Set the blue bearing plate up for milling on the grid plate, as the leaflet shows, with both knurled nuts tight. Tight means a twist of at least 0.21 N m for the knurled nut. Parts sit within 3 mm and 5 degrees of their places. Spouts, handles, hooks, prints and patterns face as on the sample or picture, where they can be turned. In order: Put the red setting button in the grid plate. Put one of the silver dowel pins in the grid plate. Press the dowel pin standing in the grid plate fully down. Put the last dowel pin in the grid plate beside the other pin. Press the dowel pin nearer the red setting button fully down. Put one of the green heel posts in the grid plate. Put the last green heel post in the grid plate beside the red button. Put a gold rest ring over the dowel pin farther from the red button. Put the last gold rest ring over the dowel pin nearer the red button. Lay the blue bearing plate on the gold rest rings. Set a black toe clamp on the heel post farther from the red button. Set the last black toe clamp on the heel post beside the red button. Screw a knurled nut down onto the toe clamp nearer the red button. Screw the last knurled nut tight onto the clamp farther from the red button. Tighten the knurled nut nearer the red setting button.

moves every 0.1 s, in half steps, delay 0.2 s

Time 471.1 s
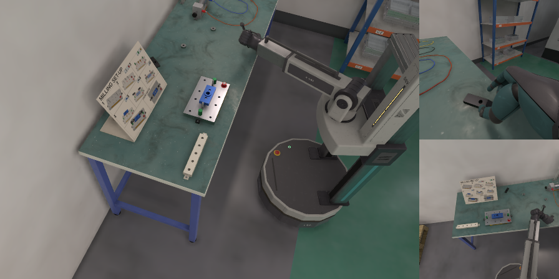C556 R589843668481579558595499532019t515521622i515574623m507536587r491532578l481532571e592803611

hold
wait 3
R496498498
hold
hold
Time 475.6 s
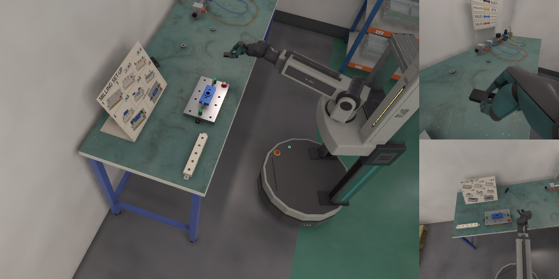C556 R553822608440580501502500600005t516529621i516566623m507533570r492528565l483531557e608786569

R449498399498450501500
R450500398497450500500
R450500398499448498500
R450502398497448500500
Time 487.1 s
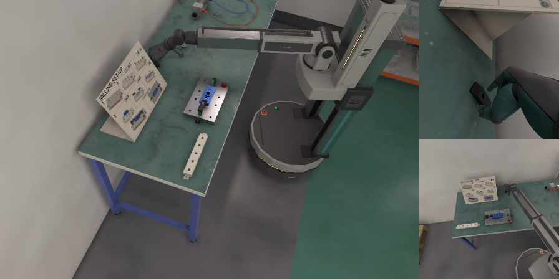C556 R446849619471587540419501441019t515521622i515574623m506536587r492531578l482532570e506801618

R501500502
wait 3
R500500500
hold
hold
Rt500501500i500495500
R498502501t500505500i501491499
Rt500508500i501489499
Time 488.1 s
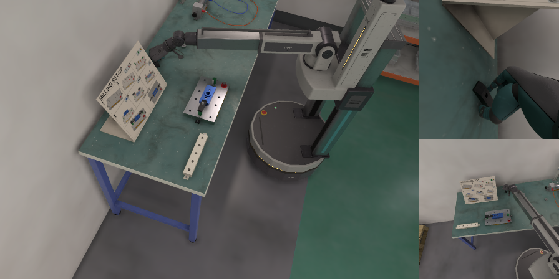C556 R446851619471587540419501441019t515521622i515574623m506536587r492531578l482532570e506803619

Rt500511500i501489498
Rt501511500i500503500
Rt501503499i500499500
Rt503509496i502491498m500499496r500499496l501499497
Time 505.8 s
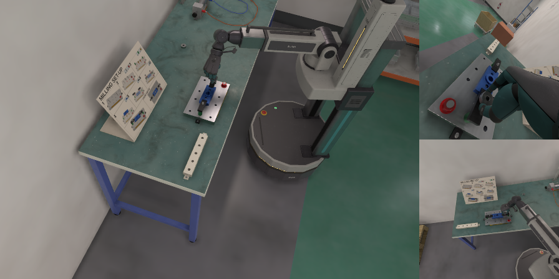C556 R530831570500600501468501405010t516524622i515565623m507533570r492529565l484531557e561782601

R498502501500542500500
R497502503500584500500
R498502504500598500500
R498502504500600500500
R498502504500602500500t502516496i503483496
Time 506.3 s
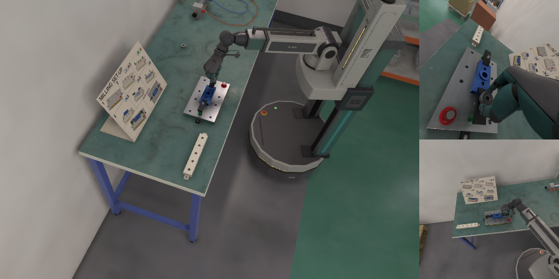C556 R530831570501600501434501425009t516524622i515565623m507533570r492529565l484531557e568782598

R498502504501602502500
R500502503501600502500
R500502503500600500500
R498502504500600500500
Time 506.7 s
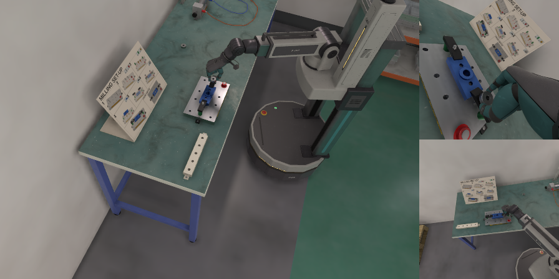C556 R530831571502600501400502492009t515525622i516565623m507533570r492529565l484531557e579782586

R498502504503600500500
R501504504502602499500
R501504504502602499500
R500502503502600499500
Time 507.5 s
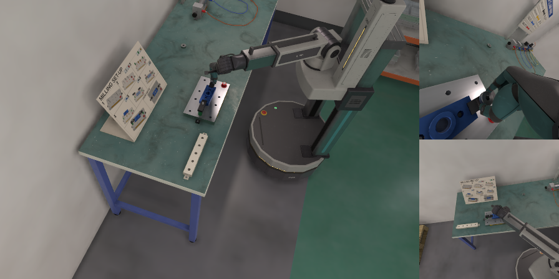C556 R530831571501600500481500598009t515525622i516565623m507533570r492529565l484531557e562782558

hold
R500504500t502512497i501487497
Rt501504499i500495499r500500499l500500501
R499502498t500499500i500501500r500500501l500500499
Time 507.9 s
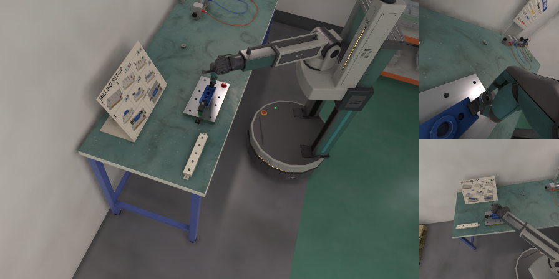C556 R530831572501600500484501599009t515525622i516565623m507533570r492529565l484531557e560782557

R500502497r499500500l501500500
R502502496t500499500r500500499l501500500
R504502492t500498500i500499500r500500499
R522498476500496500500t500496500i500501500
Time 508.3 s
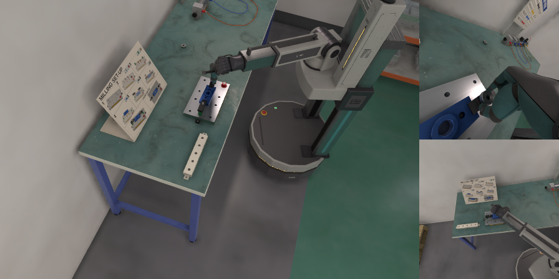C556 R531831571502600500485501599012t516524622i516569623m507533570r492529565l484531556e560782556

R537496461500490500500t500493500i500504500m500500504r500500503l500500505
R534498453499488498500t500491500i500503499m500501506r499501507l499500505
R517500452499488498500t500490500i501502500m499502511r499501505l499501510
R494500458500488500500t500490500i502506499m499501506r499500503l499500506
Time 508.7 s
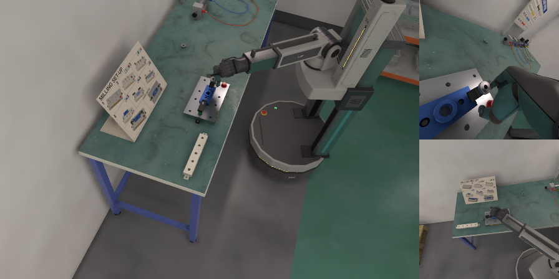C556 R536831566502600500481500598023t515519622i514582623m507533572r492529567l483531558e565782553

R476500468500486500500i501508499m500501503r500501503
R464500489500486500500m500501506r500501503l500501502
R460500508500488500500t499500500i501507499m500502507r500501503l500501502
R468500527498488501500t500501500r500501503l500501502
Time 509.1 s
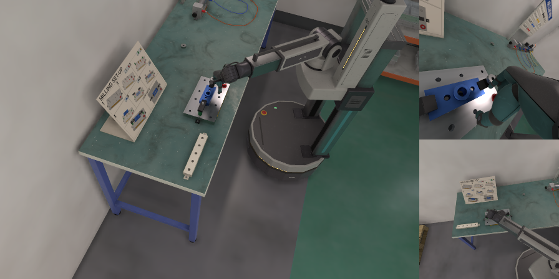C556 R535831557502600500471500596036t515508622i515584623m507534580r492530573l482531565e566782546

R482500544498488501500i500508499r500501503l500501502
R505500546500488500500i499507499l500501504
R524500540500488500500
R536500524500488500500
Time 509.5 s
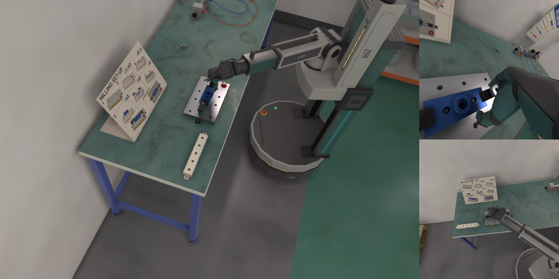C556 R529831563502600500463501593038t515509622i517588622m506536587r492531577l482532567e563782550

R542500506500490500500i499497501
R538500486500490500500i500495501
R525500471500488500500i500494501
R504500465500488500500i501492501
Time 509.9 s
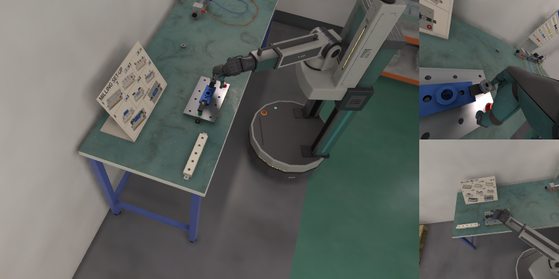C556 R538831566502600500455501589040t515509622i515592622m506536587r492532578l482532570e573782556

R485502463500488500500i502492501
R465502474499486498500i503494501
R455502493499486498500i503499501
R462500517498488501500i501501500
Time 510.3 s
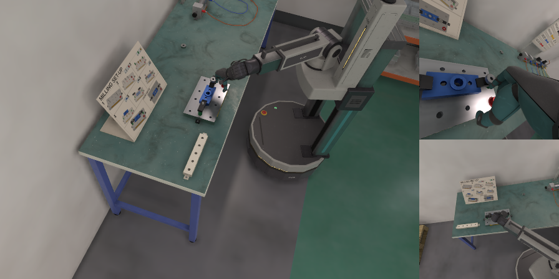C556 R539831559502600501447500585036t515509622i515583622m506536587r492532578l482532570e577782551

R474500535498488501500i500505500
R494500542500488500500
R512500545500488500500i498507499
R531500537500488500500i497505499
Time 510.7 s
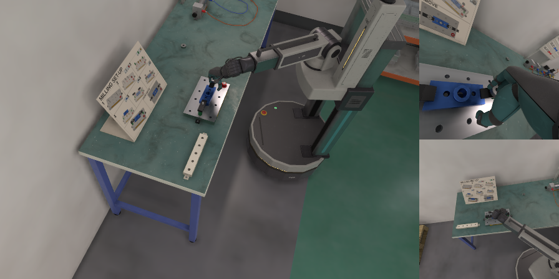C556 R532831562502600500439501579034t515509622i517581623m506536587r492532578l482532570e572782555

R544500521500490500500
R543500498500490500500i498498500
R534500479500488500500i499496500
R517500467500488500500i500494501
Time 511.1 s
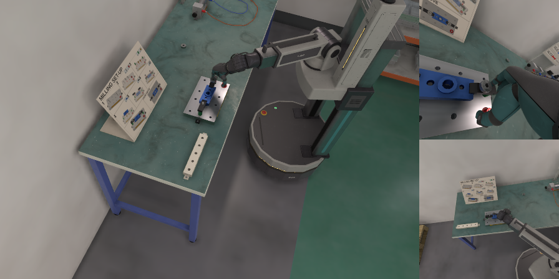C556 R538831568502600500432501574039t515509622i515591622m506536587r492532578l482532570e579782563

R499500462500488500500i502493501
R474502467497486500500i503494501
R458504481499486498500
R458500506500488500500i501502500
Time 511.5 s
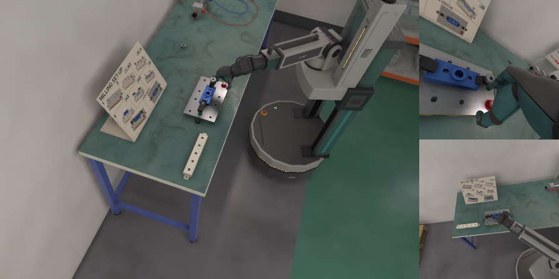C556 R542831562502600501426501568036t515509622i513583623m506536587r492532578l482532570e585783559

R467500526500488500500i501504500
R481500540500488500500i500507499
R499500548500488500500i499507499
R520500546500488500500
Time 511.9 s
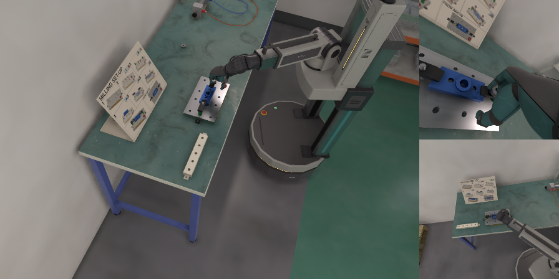C556 R534831563502600501420501560034t515509622i517580623m506536587r492532578l482532570e579783560

R536500533498490501500i498498500
R531500524i498494500
R521500519i499491501
R509500511i500495501
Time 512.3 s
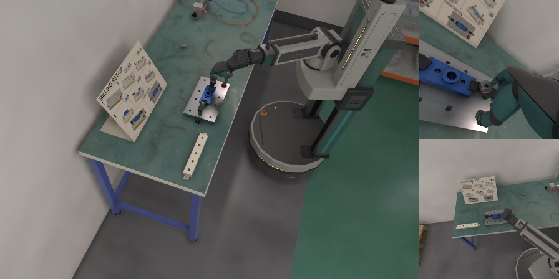C556 R538831571502600500415501553038t515509622i515589622m506536587r492532578l482532570e584783570

Ri500501501
Ri500503500
Ri500503500
R500500500
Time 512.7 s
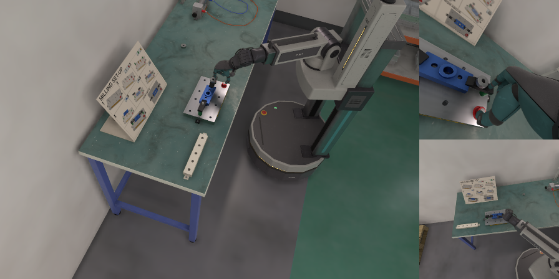C556 R540831573502600500416501554036t515509622i515584623m506536587r492532578l482532570e587783572

R511498482500498500500
R520498462
R509498455500498500500
R492500457500496500500
R470500468i503502500
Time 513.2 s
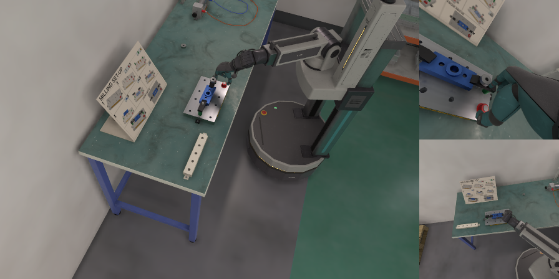C556 R543831568502600501415501553037t515509622i514586622m506536587r492532578l482532570e590783569

R459500485499496498500i502504500
R457500508
R464502528500498500500i500507499
R482502541500498500500i499507499
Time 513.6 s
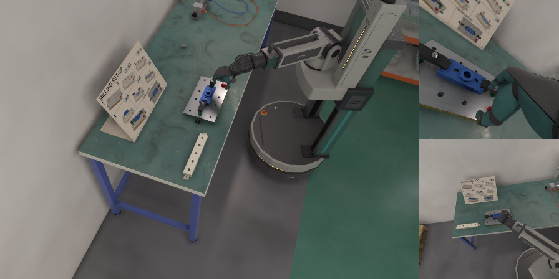C556 R539831561502600501414501551034t515509622i516581623m506536587r492532578l482532570e585783563

R500500547500498500500
R522500539i498502499
R538500523500498500500
R540500500i499498500
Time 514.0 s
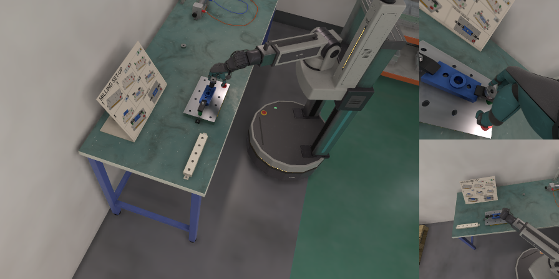C556 R535831568502600501413502549039t515509622i517590622m506536587r492532578l482532570e582783569

R534502482500498500500i499495501
R517502465i500493501
R498500457500498500500i502492501
R475500461i503494501
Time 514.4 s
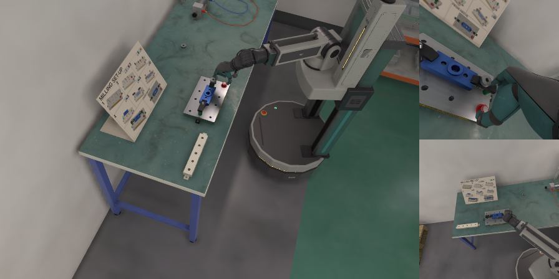C556 R543831569502600501412501548040t515509622i513592621m506536587r492532578l482532570e590783570

R455502475499494498500
R453502500499494498500i502502500
R460500521i501506500
R467500523i500507500
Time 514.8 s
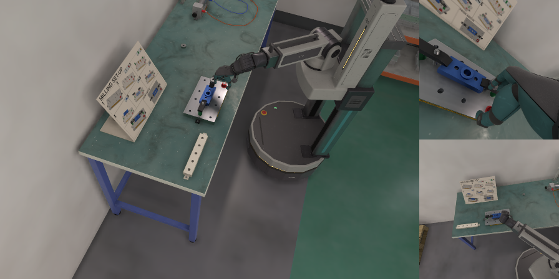C556 R540831562502600501412501547034t515509622i515579623m506536587r492532578l482532570e586783564

R475500516i499507499
R484500509i499504499
Ri499500500
hold
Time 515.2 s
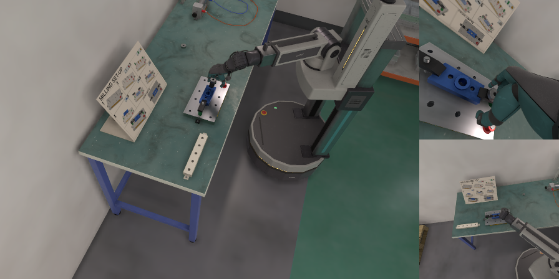C556 R532831565502600501411502546037t515509622i516586623m506536587r492532578l482532570e580783567

hold
R498480501t500503500i500498500
R497460505500498500500t500504500i500494500
R486456530500488500500t500505500i500495500
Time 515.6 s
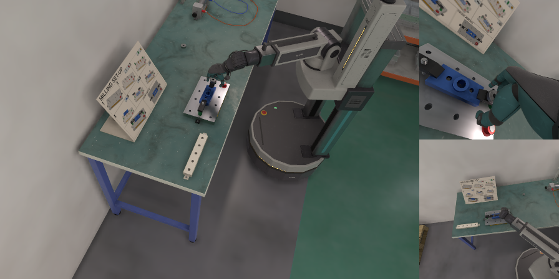C556 R532831565502600501411502546037t515509622i515587623m506536587r492532578l482532570e579783567

R473464557500478500500t500507500i500494500
R459474582500470500500t500499500i500495500
R449484601500464500500t500503500i500490500m500499498r500499498l501500499
R446490609498462501500t500497500i500498500m499500500r499500500l500500501
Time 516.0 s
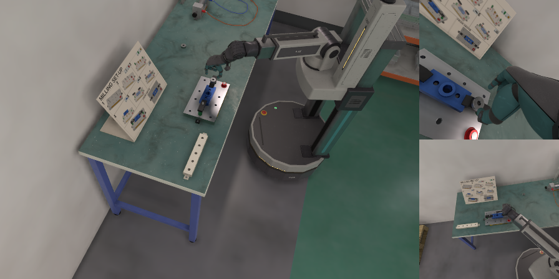C556 R528822573502600501406502535028t515515622i515580623m506536587r492532578l482532570e578776574

R446494609498464501500t500502500m500500501
R447498608501464502500t500503500m500501501
R447502608501462502500
R446506609500462500500t500504499i500495500m500500499r501499499l501500500
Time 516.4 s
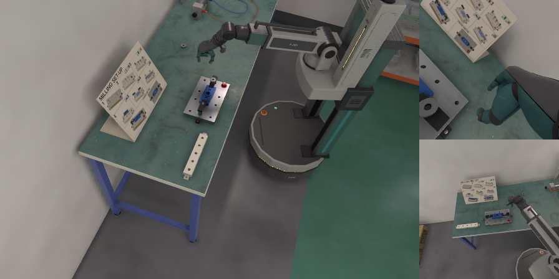C556 R516820597502600500400502507026t515515622i516576623m506536587r491532578l481532570e569774599

R444508607498464501500t499500500i499500500m499500500
R446512606500464503500t499500500m500500501
R449516606501462502500m500500501
R449522606500462500500
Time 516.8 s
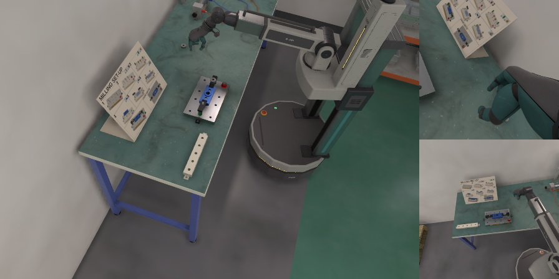C556 R504822620501600500402501479022t515518622i515575623m506536586r492531578l482532570e556774625

R449526604500462500500i500501500
R452534598501464502500r499500500
R457538589501468502500
R466544571500472500500
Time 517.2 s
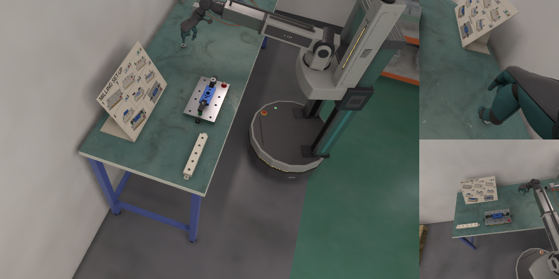C556 R492827643501600500413501451023t515518622i515576623m506536587r492531578l482532570e540778651

R473546552500476500500
R485544529502486499500
R495538512502494499500
R498522504
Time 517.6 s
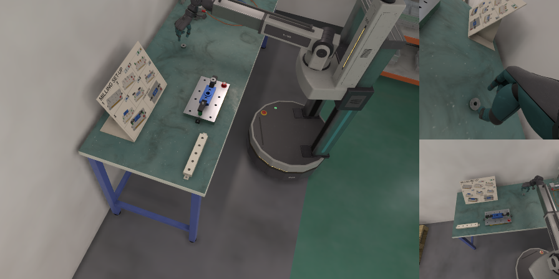C556 R486837658501600500424500435023t515518622i515577623m506536587r491531578l482532570e528786670

hold
hold
hold
hold
hold
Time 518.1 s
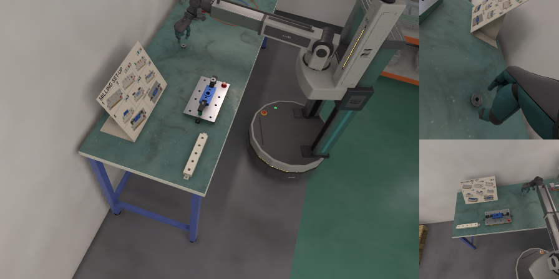C556 R485841659501600500425501434023t515518622i515577623m506536587r491531578l482532570e527790672

R500500497
hold
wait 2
R503522497
R505544493
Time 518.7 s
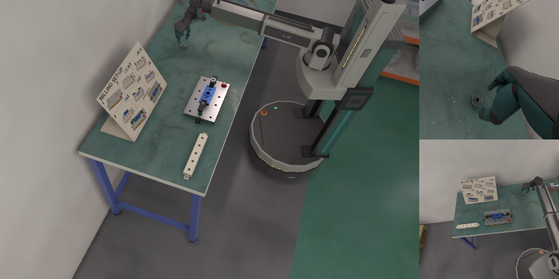C556 R485841658501600500425501434023t515518622i515577623m506536587r491531578l482532570e527790672

R505544493
R502534496
R502518499
R500506500
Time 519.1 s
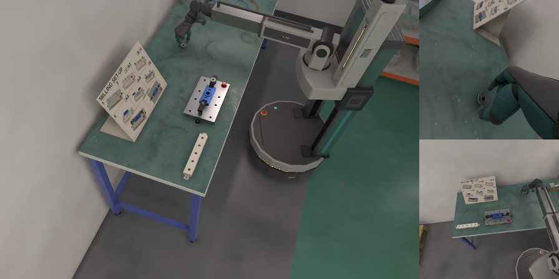C556 R486848657501600500425501434023t515518622i515577623m506536587r491531578l482532570e528796671

hold
hold
R500502500t500503500i500497500
Rt500507500i500493500
R500502500t500510500i500490500
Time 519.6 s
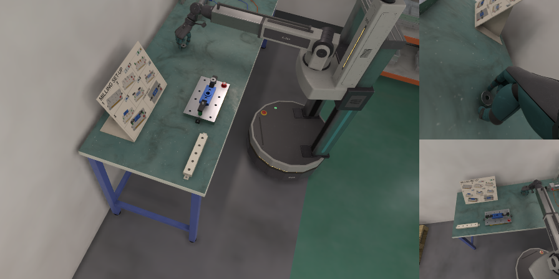C556 R486850657501600500425501434023t515518622i515577623m506536587r491531578l482532570e528798670

Rt500511500i500489499
Rt500510500i501490499
Rt501503498i501495499m500500499r500500499
Rt502510496i502489498m500498496r501499496l501500497
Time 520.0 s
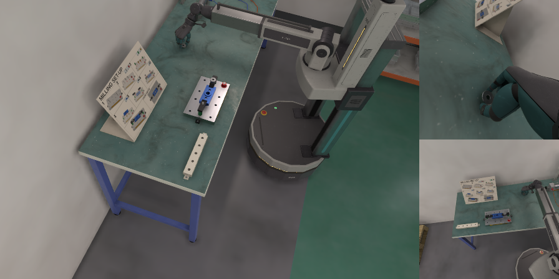C556 R487850657501600500425501434012t515525623i515569623m506536587r491531578l482532570e528799670

Rt502515494i503483496l502499496
Ri502484497m500498496r500499496
Rt501516495m500498496r500499496l502500496
R500498500m500498496r500499496l501499496
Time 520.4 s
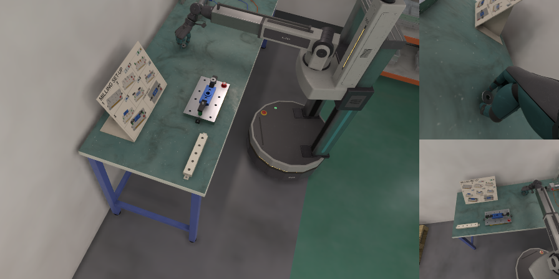C556 R487851657501600500425501434010t515526622i516567623m506535584r492530575l483531567e528799670

R500492500i502484496m500499496r500499496l501499496
R499480498m501499496r500499496l501499496
R502456487500494500500m501499496r500499496
R508434469500490500500m500499496r500499496l501500498
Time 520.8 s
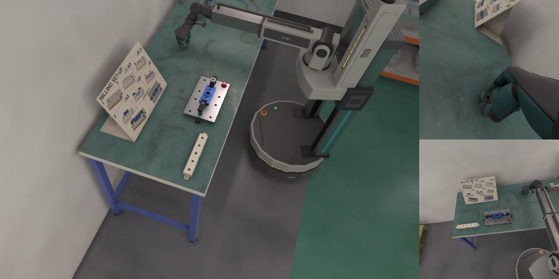C556 R487849657501600500425501434009t515526621i515568623m506533579r492529571l483530562e528798670

R515428440500486500500m500499496r500499496l500501498
R520434415500484500500
R524446398500482500500m500500496r500500497l500501499
R526456391497482500500
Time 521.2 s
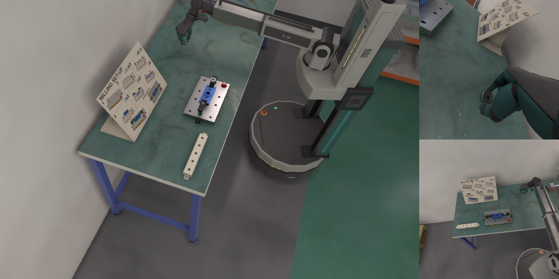C556 R489836647501600501431501427008t515526621i515568623m507532574r492528567l484530558e529787665

R526466389497482500500
R525472387499482498500m500500498r500501498
R527478386499482498500
R527482386500482500500
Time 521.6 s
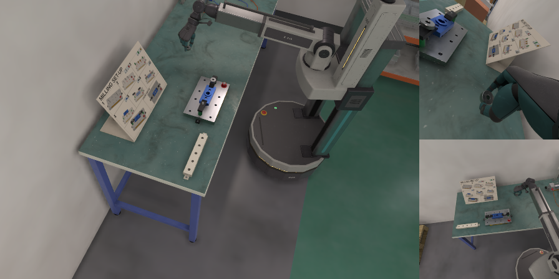C556 R495826623501600500442501419009t515526621i515568623m507532571r492528566l483531557e532779646

R528486385500482500500t500515496r500501497
R528488385497484500500
R527490386497484500500
R527492386499482498500
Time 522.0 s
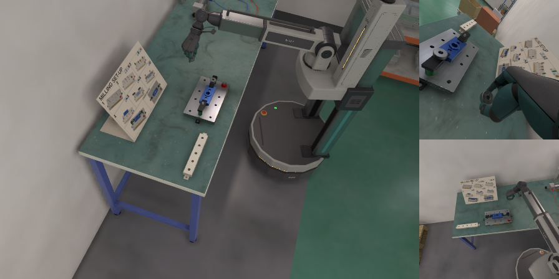C556 R501823597501600501453501411009t515526622i515567623m507532570r492529564l483531557e535775625

R527496383499482498500
R527498383497482500500
R527500386497482500500
R528504387500482500500
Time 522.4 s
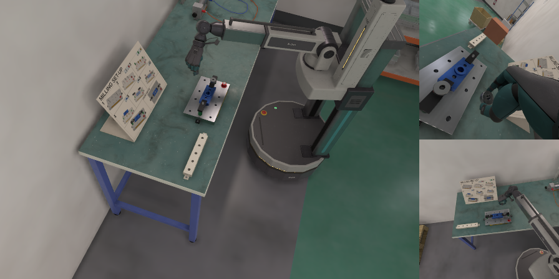C556 R508821571501600501466501406009t514526622i515567623m507532570r493529564l483531557e537774604

R526508391500484500500
R524510398497486500500
R520514412497486500500
R516518429497488500500
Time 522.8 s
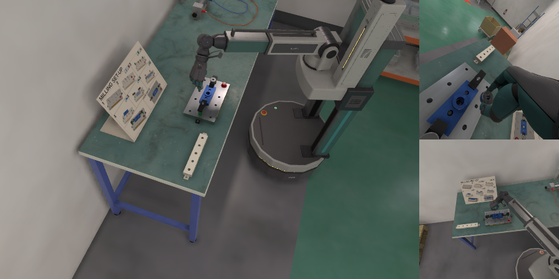C556 R514823546501600501478502402009t514526622i515567623m507532570r493529564l483531557e539775582

R511520451
R507520471500498500500
R502512487500498500500t502516495r499500499
hold
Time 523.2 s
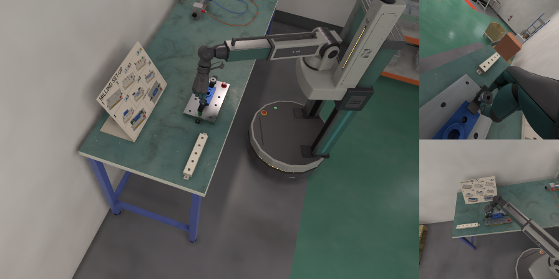C556 R517827531501600501485501401009t514526622i515567623m507532570r493529564l483531557e540778569

R500500503
hold
hold
hold
R498498504
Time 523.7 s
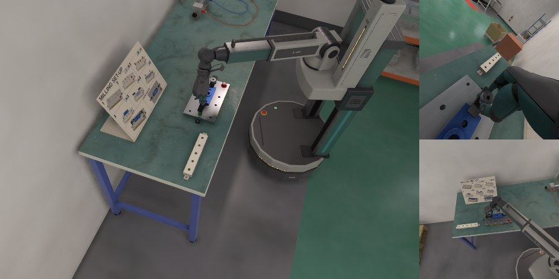C556 R518828530501600501486501401009t515526622i515567623m507532570r492529564l483531557e541780567

hold
hold
R500500503
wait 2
R500500503
R500504503
R500506503501500502500
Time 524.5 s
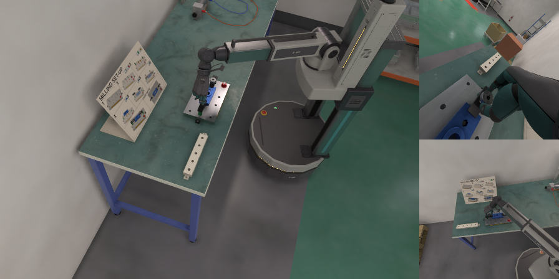C556 R518828530501600501486501401009t515526622i515567623m507532570r492529564l483531557e541780567

R501508504
R501508504501500502500
R500508503
R498504501
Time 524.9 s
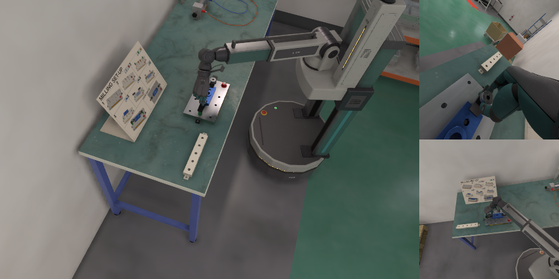C556 R518830531500600501486501401008t515526622i515567623m507532570r492529564l483531557e541781567

R498502501
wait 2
R497502503500546500500
R497502503502592499500
R498502501500606500500
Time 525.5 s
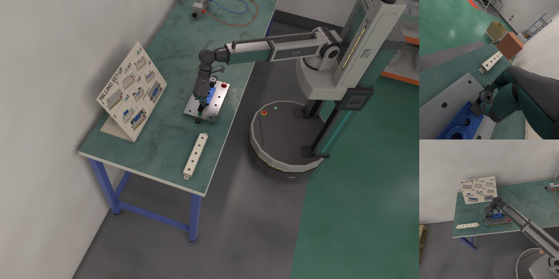C556 R518831531500600502486502401008t515527621i515568623m507532570r492529564l483531557e541782567

R497502503500608500500
R498502504500608500500
R498502504501608502500
R498502504501608502500
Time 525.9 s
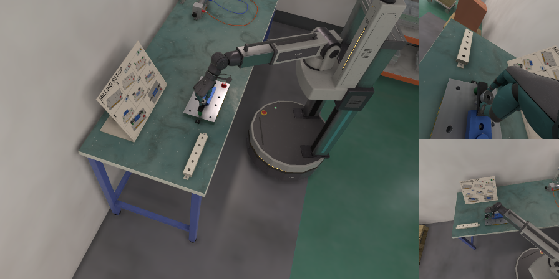C556 R518831530503600502422503437008t515527621i515568623m507532570r492529564l483531557e558782561

R498502504501608502500t501513496l501500500
R498504504503608500500
R498504504502608499500
R500502506502608499500
